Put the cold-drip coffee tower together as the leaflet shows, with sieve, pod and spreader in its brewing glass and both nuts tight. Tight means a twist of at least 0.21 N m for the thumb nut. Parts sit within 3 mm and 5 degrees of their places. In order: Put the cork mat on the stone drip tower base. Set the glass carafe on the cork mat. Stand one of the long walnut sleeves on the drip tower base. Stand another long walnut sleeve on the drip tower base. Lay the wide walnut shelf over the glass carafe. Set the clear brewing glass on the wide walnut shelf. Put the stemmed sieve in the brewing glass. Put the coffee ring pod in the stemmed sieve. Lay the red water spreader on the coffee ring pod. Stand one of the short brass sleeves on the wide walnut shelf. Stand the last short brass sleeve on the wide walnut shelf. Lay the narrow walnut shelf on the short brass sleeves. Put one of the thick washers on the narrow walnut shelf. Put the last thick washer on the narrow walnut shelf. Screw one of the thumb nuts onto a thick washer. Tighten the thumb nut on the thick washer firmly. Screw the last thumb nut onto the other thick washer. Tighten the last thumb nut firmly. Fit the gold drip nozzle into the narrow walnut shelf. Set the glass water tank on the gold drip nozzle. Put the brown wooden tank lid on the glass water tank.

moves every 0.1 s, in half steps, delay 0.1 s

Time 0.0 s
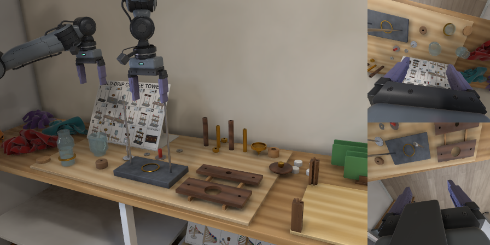C519 R469567507500600500588500453094e470450450 L405567585500600500412500548094e325538559

hold
B502498499
B506492495
B513483491
B519474486
B524467482
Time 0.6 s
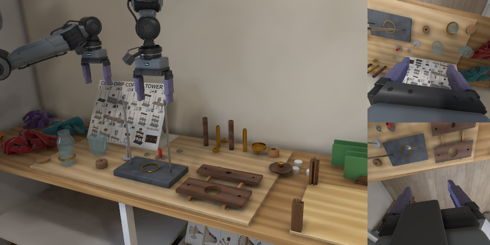C519 R475567505500600500587500451094e474450449 L413567585500600500413500550094e330538560

B529460479
B533455476
B536451474
B537448473
B538446472
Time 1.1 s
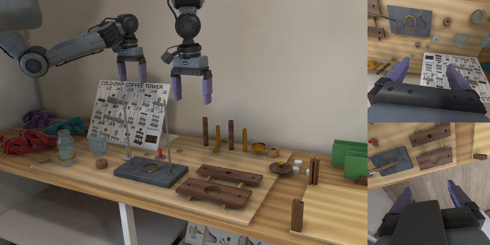C519 R506567496500600500582500443094e497450441 L450567580500600500418500557094e363538563

B538446471
B538448472
B536452474
B532456476
B528461479
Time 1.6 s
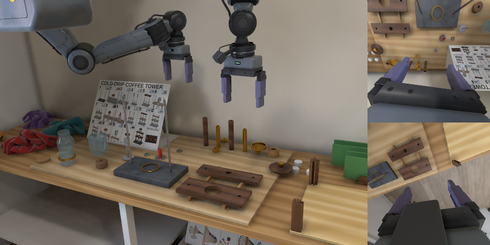C519 R540567481500600500576500435094e526450427 L494567571500600500424500565094e406538563

B524467482
B519474486
B513482491
B507491495
hold
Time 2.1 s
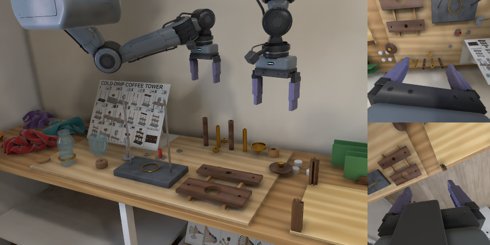C519 R557567472500600500572500431094e542450417 L516567564500600500428500570094e431538560

hold
hold
hold
hold
L501498502502502499500
